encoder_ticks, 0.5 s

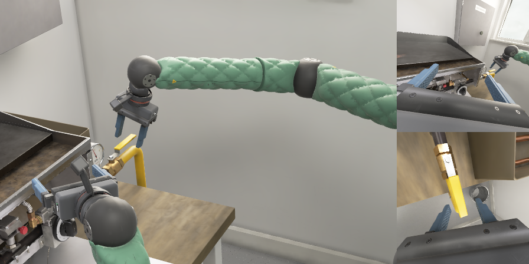R joints 86 33 -74 85 -107 90 -40, 949 -132 993, 30 5 -95, 95 0 30, 58. L joints 34 45 3 123 -113 59 -3, 762 363 1185, 84 -54 -7, -54 -83 -9, 110. Torso joints 556. Camera 23 1213 1834, 42 -79 -46, -90 -44 -5
3029,2418,1207,3019,836,3071,1593,58,2433,2555,2085,3445,766,2714,2016,110,556

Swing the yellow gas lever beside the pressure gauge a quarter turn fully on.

3066,2451,1231,3096,872,3130,1639,110,2432,2556,2087,3447,768,2714,2016,110,556
